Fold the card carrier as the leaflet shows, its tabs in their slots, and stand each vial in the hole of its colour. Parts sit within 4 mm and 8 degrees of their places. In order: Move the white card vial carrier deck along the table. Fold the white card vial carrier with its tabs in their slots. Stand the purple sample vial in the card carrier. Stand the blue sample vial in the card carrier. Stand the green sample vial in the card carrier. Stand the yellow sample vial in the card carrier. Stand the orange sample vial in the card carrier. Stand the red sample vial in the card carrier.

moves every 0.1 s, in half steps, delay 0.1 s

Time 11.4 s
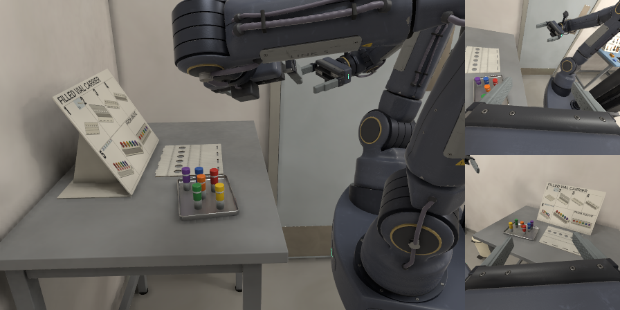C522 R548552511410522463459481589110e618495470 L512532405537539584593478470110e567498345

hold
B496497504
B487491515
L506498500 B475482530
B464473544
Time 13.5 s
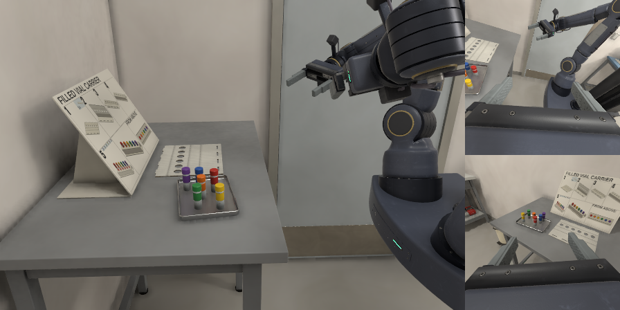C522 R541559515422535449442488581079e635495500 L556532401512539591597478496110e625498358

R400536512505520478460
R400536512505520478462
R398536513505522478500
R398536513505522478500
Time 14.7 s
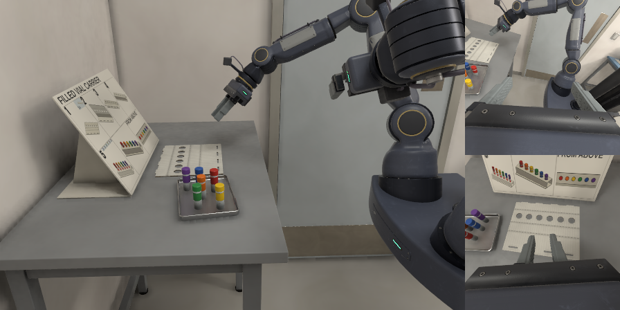C522 R475584522436576485479501598027e587507523 L556532401512539591597478497110e626498358

R404536511505520478500
R407542511505520478500
R414552510504518480500
R433572508504514486500
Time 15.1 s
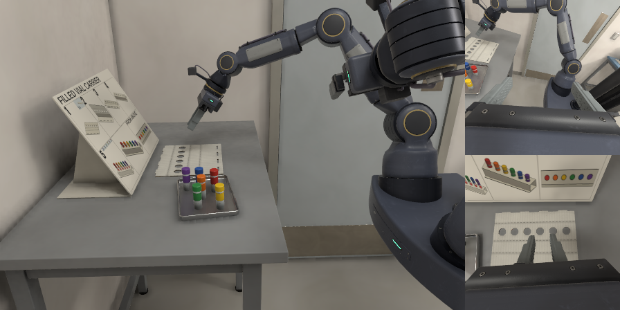C522 R458592524446584494490501600027e564519514 L556532401512539591597478497110e626498358

R456582506503508492500
R479558503
hold
hold
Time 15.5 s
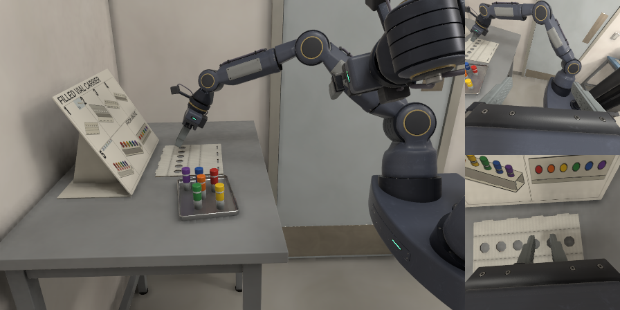C522 R452603525450586497494500600027e555528512 L556532401512539591597478496110e626498358

hold
hold
hold
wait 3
R506512500
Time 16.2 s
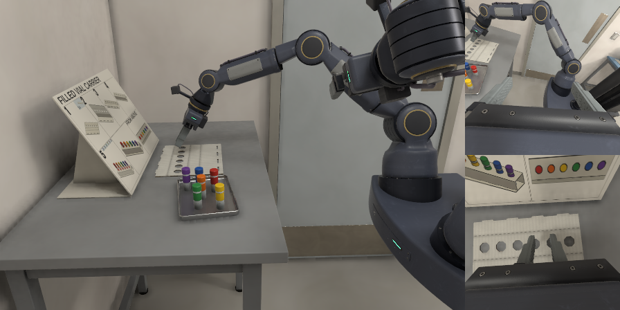C522 R452603525449586497494500600027e555528512 L556532401512539591597478496110e626498358

R508524501
R507528499
R504524499
R503520500
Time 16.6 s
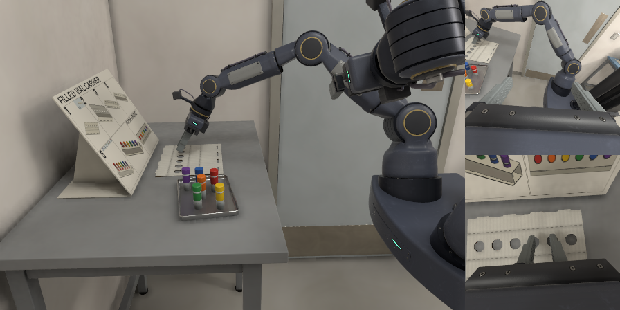C522 R453609525449586497494500600027e554529513 L556532401512539591597478496110e626498358

R501514502
R500508500
R502504499
hold
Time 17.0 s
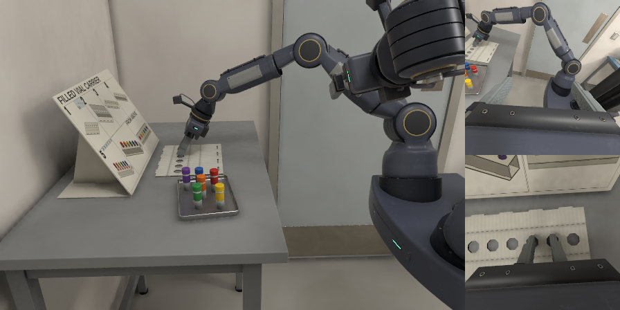C522 R453611525449586497494500600027e554530513 L556532401512539591597478496110e626498358

hold
R503498500500500500486
hold
hold
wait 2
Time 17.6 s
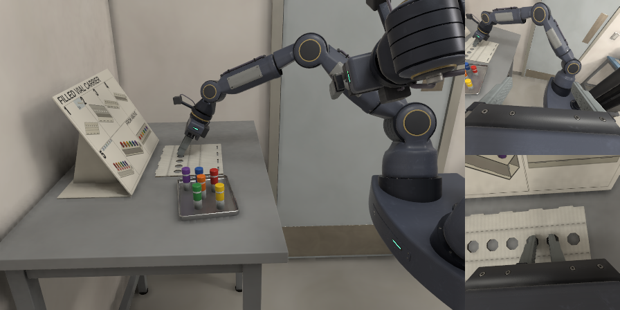C522 R453611525449586497494500600016e554530513 L556532401512539591597478496110e626498358

hold
R502498499500500500497
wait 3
R512470490500492500492e515486511
R523444480500482500492
R524436479500472500493
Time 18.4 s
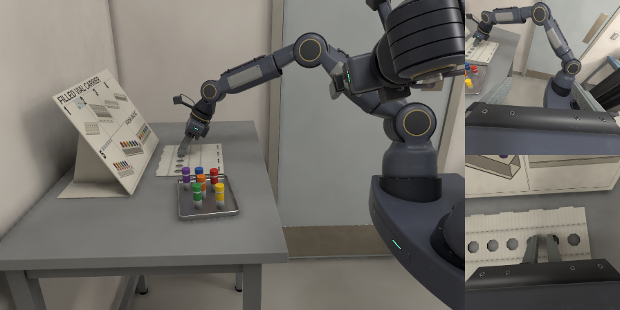C522 R454608524450586495490500600015e557527515 L556532401512539591597477496110e626498358

R520450480500466500500
R517458483500462500500
R518460484500460500500
R523460483500460500500
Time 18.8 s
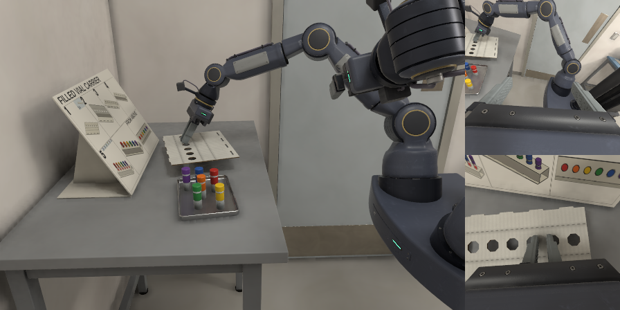C522 R459597519453586481462499593015e561524519 L556532401512539591597478496110e626498358

R526464478497460500500
R530468477497460500500
R536474477500460500500
R539480475500460500500
